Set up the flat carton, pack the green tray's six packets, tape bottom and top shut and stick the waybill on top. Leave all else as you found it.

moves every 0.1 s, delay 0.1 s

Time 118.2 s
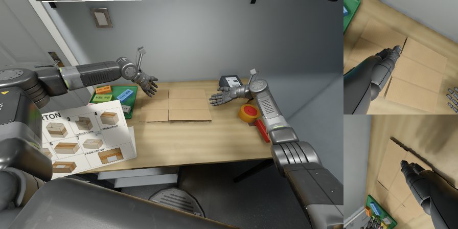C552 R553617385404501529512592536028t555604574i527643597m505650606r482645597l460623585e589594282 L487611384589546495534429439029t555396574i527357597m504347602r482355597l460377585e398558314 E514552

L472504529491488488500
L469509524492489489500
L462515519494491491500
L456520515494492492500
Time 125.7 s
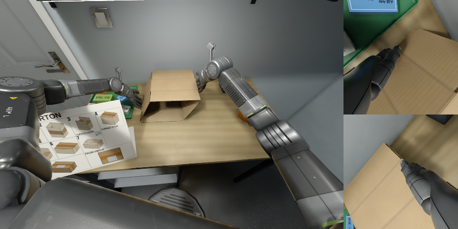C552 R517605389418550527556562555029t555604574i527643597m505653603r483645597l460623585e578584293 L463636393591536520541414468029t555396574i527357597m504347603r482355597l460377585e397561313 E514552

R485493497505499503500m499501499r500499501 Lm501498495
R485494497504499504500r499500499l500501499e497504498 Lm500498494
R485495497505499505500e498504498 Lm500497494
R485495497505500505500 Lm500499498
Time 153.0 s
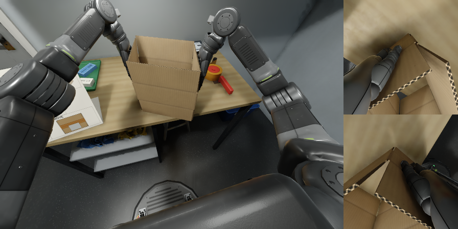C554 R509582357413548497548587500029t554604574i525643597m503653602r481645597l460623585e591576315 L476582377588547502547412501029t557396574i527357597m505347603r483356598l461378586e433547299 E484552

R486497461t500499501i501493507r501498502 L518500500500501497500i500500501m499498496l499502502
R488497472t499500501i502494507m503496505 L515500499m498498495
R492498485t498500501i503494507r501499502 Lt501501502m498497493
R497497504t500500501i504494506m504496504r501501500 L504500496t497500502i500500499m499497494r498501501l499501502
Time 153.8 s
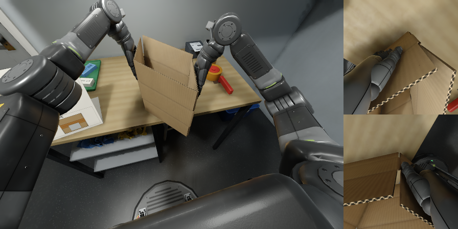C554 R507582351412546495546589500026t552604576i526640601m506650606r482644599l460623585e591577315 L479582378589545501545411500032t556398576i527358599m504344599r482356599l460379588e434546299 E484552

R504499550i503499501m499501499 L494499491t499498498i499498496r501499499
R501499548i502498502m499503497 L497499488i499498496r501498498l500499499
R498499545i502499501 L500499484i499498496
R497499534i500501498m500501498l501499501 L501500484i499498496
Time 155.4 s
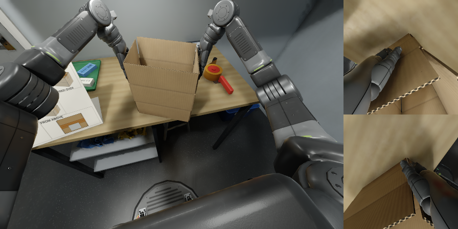C554 R514582376411546497546589504028t556604575i527643597m505651604r483642601l461620589e587572318 L471582374590544502544410498031t554397577i527357597m505346602r482355597l460377585e417548294 E484552

R514488480518500501500r499503497l499503497 L484489483518499500500e447505475
R513487479520500501500 L486488479520499500500i499500500e449504473
R513487480520501501500r500501499 L487488478520499500500e453505469
R514488480520500501500l500500499 L487488479520500500500e459506469
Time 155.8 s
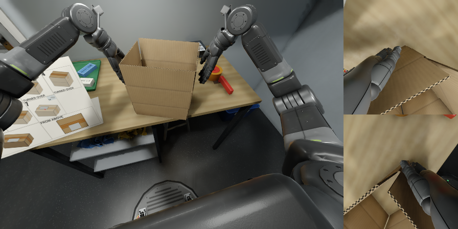C554 R520578369411544508544586526029t556604575i527643597m504653602r482645598l460623585e601574309 L465578369589543514545414477030t555396575i527357597m505346602r482355597l460377585e397550284 E484552

R513488482518500501500l500501498 L488488480519500500500
R508492487512500501500 L492492486512500500500
Rl500501498 L496496493505500499500
R499499499501500500500
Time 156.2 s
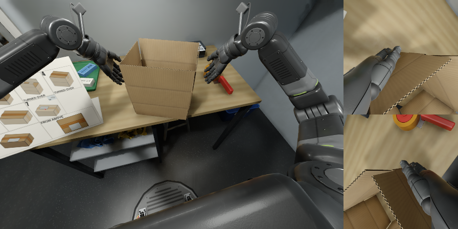C554 R524574365410540517544579542029t556604575i527643597m504653602r482645597l461622587e609574303 L462575363589539523546421460030t555396575i526357597m505346602r482355597l460377585e388552277 E484552

hold
hold
Rl499502498
hold
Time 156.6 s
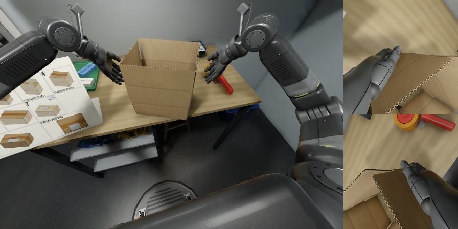C554 R524574364410540518544579543029t556604575i527643597m504653602r482645597l461621588e609574302 L462575363589539523545420460030t555396575i526357597m505346602r482355597l460377585e388552276 E484552

R499498497l499502497 L498499497
Rl500502498 L498499497
R498498498
Rl500499500
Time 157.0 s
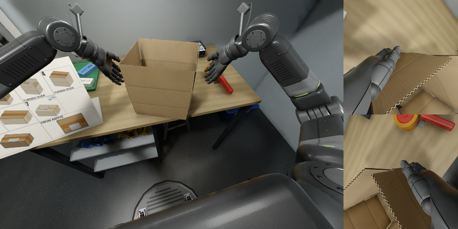C554 R524574364410540518544579543029t556604575i527643597m504653602r482645597l460623585e609574302 L461575363589539523545420460030t555396575i526357597m505346602r482355597l460377585e387552276 E484552

Rl500499501
hold
R497501497499501500500 L502501500499502501500
R488508491496507499500 L513508505496507502500
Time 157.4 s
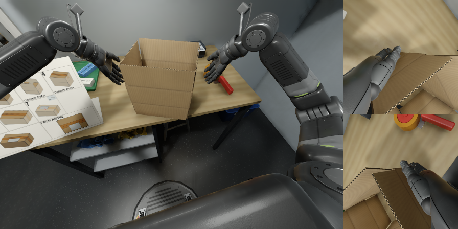C554 R524574364410540518544579542029t556604575i527643597m504653602r482645597l460623585e609574303 L461575363589539522545420460030t555396575i526357597m505346602r482355597l460377585e388552276 E484552

R479515486493513499500 L524514509492512503500
R475516487493513499500 L528515509492511503500
R476513492494510499500 L525511506493507502500
R478508497495505500500e481504514 L520506501496503502500
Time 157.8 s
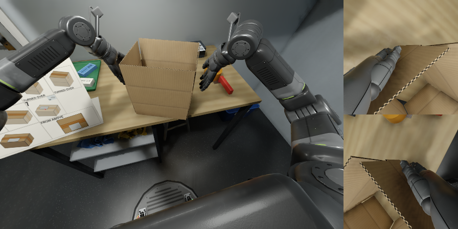C554 R515580360414543528550582528029t556604575i527643597m504653602r483645597l460623585e602577307 L471581365590543506542418462030t555396575i526357597m505346602r482355597l460377585e398553285 E484552

R480504501496501500500 L516501499497500501500
R488498506498497500500 L509497500499496500500
R495494511499494500500i499499501 L504495502500493499500t501500500l501501501
R497494517500490501500i499499502 L503495503500490499500t501500500m499500500r500501501
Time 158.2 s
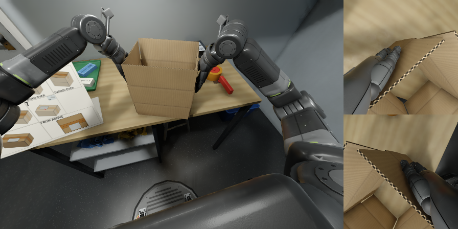C554 R511581362415545526551582525029t556604574i527644595m504654601r482645597l460623585e598577310 L475581366589545507544417465030t555396574i526356596m505346601r482354596l459376584e401552287 E484552

R497496522501487501500 L503497503500488499500t500499500i501500501
R497499523501486501500 L503499503501488500500t500499500r501502502l501501502
R498500520500487501500m500499502r500499501 L501501502501490499500i501501501e499496500
R501501512500491501500t500499501m500498502r500499502 L497501499500494499500t499500501i500503503l501502502
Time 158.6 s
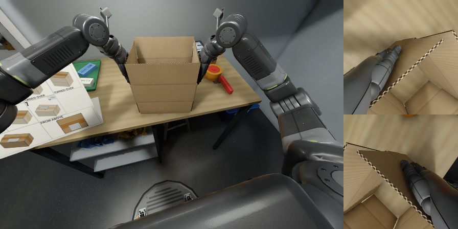C554 R511581371411545511546583533030t555604574i527644596m504655601r482645596l460623585e594576313 L475581368586545522550418473030t555395574i527356596m504345601r482355596l460376584e401550287 E484552

R506502504 L491500497t502501501m500501501l501501501
R515499499m500499500r500499501 L483497495t501501501i500501500r500501502
R522495498m501500500 L480495494t500501500i500499499r499500500
R516494498m500501499r500500499 L486496495t499500500l499500500
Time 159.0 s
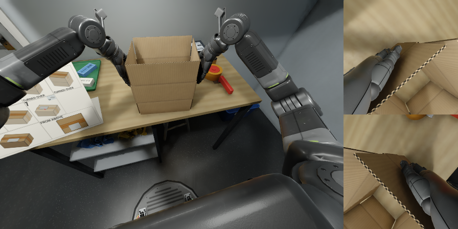C554 R516581372411544508544583535029t555604575i526643597m504653602r483644598l460623585e597576311 L470580367586544524550417474029t556396575i527358598m504347602r483356598l461377585e397550284 E484552

Ri500500499
Lr500499499
hold
hold
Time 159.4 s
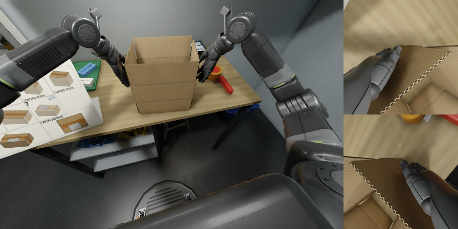C554 R518580372411544508544583535029t555604575i526643597m504653602r483644597l460623585e599575311 L468580367586544524550417474030t556396575i527357597m504347602r482355597l460377585e396550284 E484552

hold
L499498499
hold
L499499500
R499499500
L499499499
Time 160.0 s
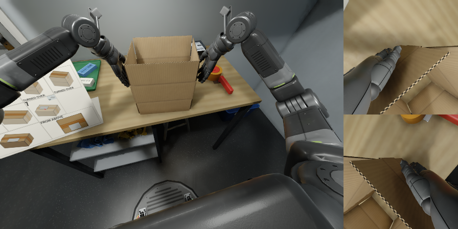C554 R518580372411544508544583535029t555604575i527643596m504653602r483645597l460623585e599575311 L468580367586544524550417474030t555396575i527357597m504347602r482355597l460377585e396550284 E484552

R499499499
hold
R501486498 L499484498501499499500
R504466499 L499462498501499498500
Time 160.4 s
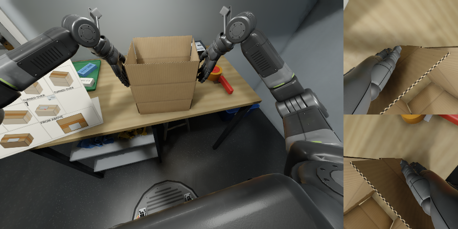C554 R518580372411544507544583535029t555604575i527643596m504653602r483645597l460623585e598575311 L468580367586544524550417475030t555396575i527357597m504347602r482355597l460377585e396550284 E484552

R505449499502498499500 L499444499501500496500
R504444499504494498500 L499438499500501496500e507472503
R502444500506490496500 L500438498500500496500e507470501
R501445501508487495500e486466516 L500439498500500496500
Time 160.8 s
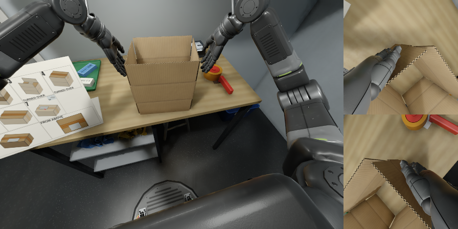C554 R520562372411545505543581539029t555604575i527643596m504653602r483645597l460623585e595565317 L468559368588540525546415474030t555396575i527357597m504347602r482355597l460377585e398540284 E484552

R499451500508486495500e492463511 L502446497500500494500
R499459499507488496500e493468508 L506454496501500491500
R500473499504492497500e494480505 L512465494501500488500
L516475493501500485500
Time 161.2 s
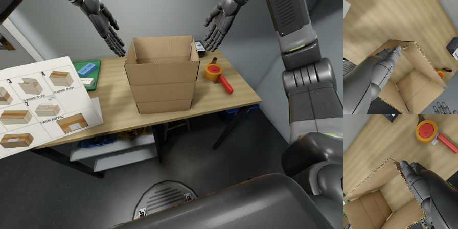C554 R520544372414551494540574554029t555604575i527643596m504653602r483645597l460623585e591553320 L470539367592532525538411474030t555396575i527357597m504347602r482355597l460377585e400533285 E484552

R499496499 L521484492501500482500
L524490491502500481500
L525493490502500480500
L526494489501500479500
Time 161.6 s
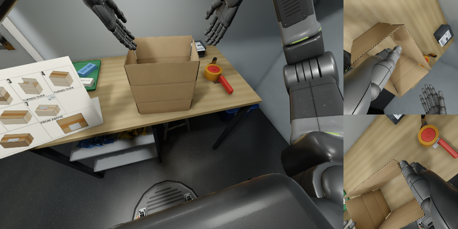C554 R520543373415552493540573555029t555604575i527643596m504653602r483645597l460623585e591553320 L479532364596509525516405472030t555396575i527357597m504346602r482355597l460377585e399540285 E484552

L526494489501500479500
L527494490501500479500
R499499498501500500500 L520496492501500484500
L510498495
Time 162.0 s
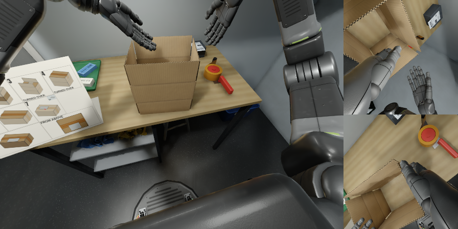C554 R520543373415552493540573555029t555604575i527643596m504653602r483645597l460623585e591553320 L490529361595482526489405471030t555396575i527357597m504346602r482355597l460377585e398549285 E484552

hold
L499499498
R499499499
hold
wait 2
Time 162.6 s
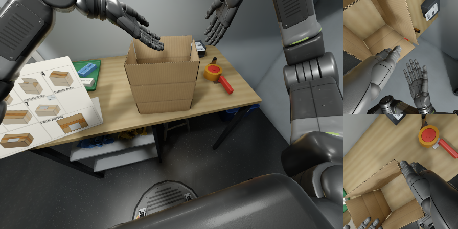C554 R520543373415552493540573556029t555604575i527643596m504653602r483645597l460623585e591553320 L491529360594478526486405471030t555396575i527357597m504346602r482355597l460377585e398550285 E484552

R499499499 L500499499
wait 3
Rt501500500i500500501 L499499498
Rt513491505i500495507m500497503r500498503
Rt523465522i499484517m501486513r501473519l501490509
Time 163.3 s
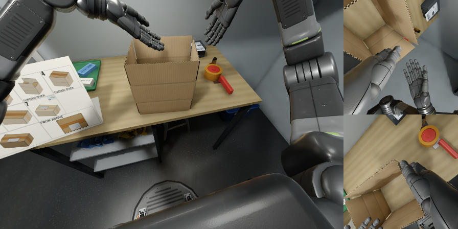C554 R520543373415552493540573556030t556603575i527643596m504653602r483645597l460623585e591553320 L491529360594478526486405471030t555396575i527357597m504346602r482355597l460377585e399550285 E484552

Rt511435540i498475521m502469520r504422516l507455519
Rt475413545i497468521m502464519r507402479l516423498
Rt445417530m501468511r506427450l516430469
Rt450449512r503472453l506460460
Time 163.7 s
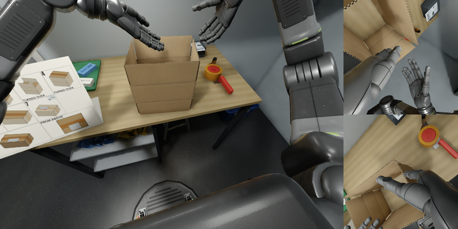C554 R520543373415552493540573556072t561529620i524613621m506619623r488552601l473561598e591553320 L491529360594478526486405471030t555396575i527357597m504346602r482355597l460377585e399550285 E484552

Rt471471499l505490473
Rt487488497r500500494l504500493
Rt492494498m500499500l502501496 E501497
Rl502501497 E502482
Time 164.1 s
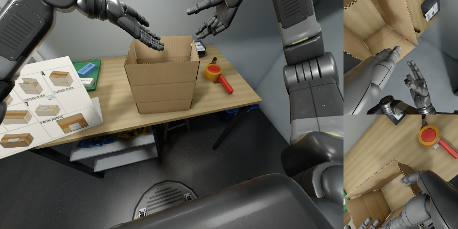C554 R520543373415552493540573556096t520490624i523606624m506607625r489540567l477538562e591553320 L491529360594478526486405471030t555396575i527357597m504346602r482355597l460377585e399550285 E484552

Rl501500498 E503460
Rl500500499 E504445
E504452
hold
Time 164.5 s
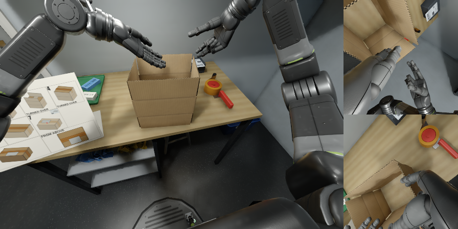C547 R522545371415552494540573555096t515488623i523606624m506607625r490540566l478539560e592555317 L493531358594478525485405471030t555396575i527357597m504346602r482355597l460377585e399553284 E485544

hold
hold
hold
hold
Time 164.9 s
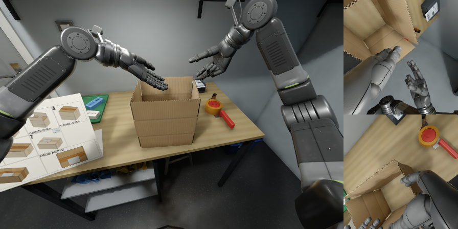C541 R523547369415552495541573555096t515488623i523606624m506607625r490540566l478539560e593558315 L494534357595478524485405471030t555396575i527357597m504346602r482355597l460377585e400555284 E485538

hold
R499499499
R497500500504494498500 L499499498501499500500
R495501501507488495500 L500498497501498499500
R493502502510483494500
R493501502510483494500
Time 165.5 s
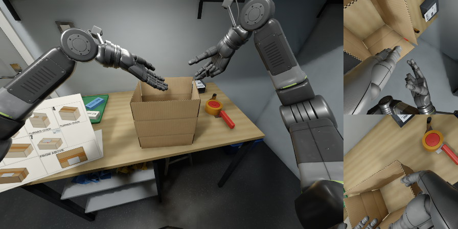C541 R522548370418557488536566566096t515488623i523606624m506607625r490540566l478539560e592557316 L494533357594477525485406470030t555396575i527357597m504346602r482355597l460377585e399555284 E485538

R493502502510483494500 L499499499500499500500
R492501502510483494500
R492502502510484494500
R493501501510484494500
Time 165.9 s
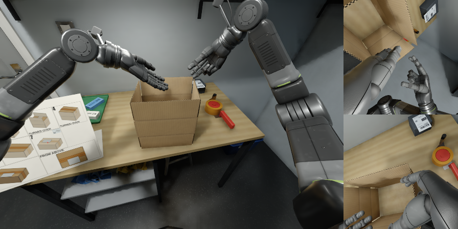C541 R520550371427565478524554581096t515488623i523606624m506607625r490540566l478539560e589557317 L494533357594477526485406470030t555396575i527357597m504346602r482355597l460377585e399555284 E485538

R493502501510484494500 L499499498
R492501501510483494500
R492502501510483493500
R492502501510484493500
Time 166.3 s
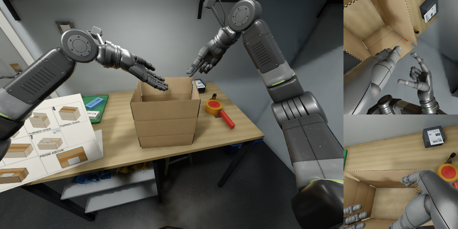C541 R518551371437573473510543590096t515488623i523606624m506607625r490540566l478539560e587557318 L494533357594477526485406470030t555396575i527357597m504346602r482355597l460377585e399555284 E485538

R492502501510484494500
R492501501510483494500
R493501501510483494500
R492501500510483494500
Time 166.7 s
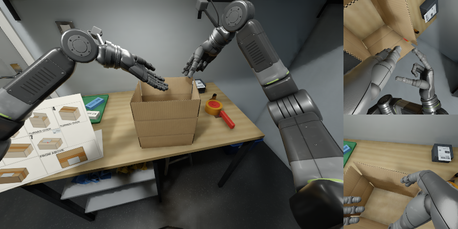C541 R515553372451582470492530595096t515488623i523606624m506607625r490540566l478539560e585556319 L494533357594477526485406470030t555396575i527357597m504346602r482355597l460377585e399555284 E485538

R492502500510484494500
R492502500510484494500
R493502500510483494500
R492502500510483494500
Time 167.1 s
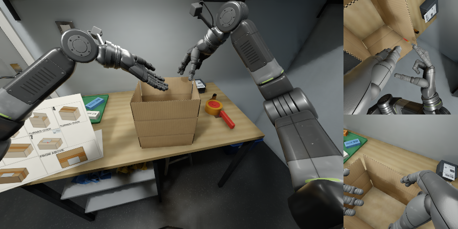C541 R513554373466590472469517594096t515488623i523606624m506607625r490540566l478539560e582555321 L494533357594477526485406470030t555396575i527357597m504346602r482355597l460377585e399555284 E485538

R492502500510483494500
R492502500510484494500e495497502
R493502500510484494500e495497502
R493502500510483494500e496498501
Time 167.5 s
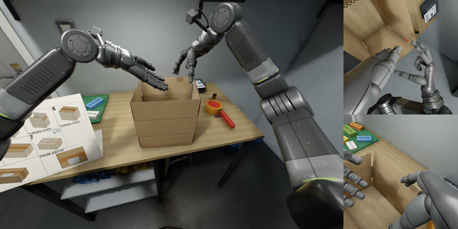C541 R511556374480596479450508586096t515488623i523606624m506607625r490540566l478539560e580554321 L494533357594477526485406470030t555396575i527357597m504346602r482355597l460377585e399555284 E485538

R493502499510483494500
R492502499510483494500
R492502499510484494500
R493503500510484494500
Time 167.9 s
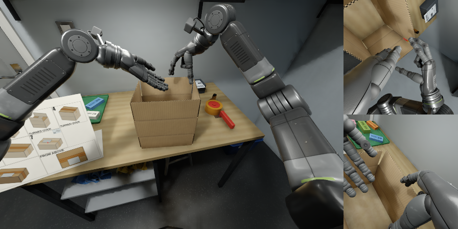C541 R508557375492599489432503573096t515488623i523606624m506607625r490540566l478539560e578554322 L494533357594477526485406470030t555396575i527357597m504346602r482355597l460377585e399555284 E485538

R493503499510483494500
R494503499509484494500
R495501499506489496500
hold
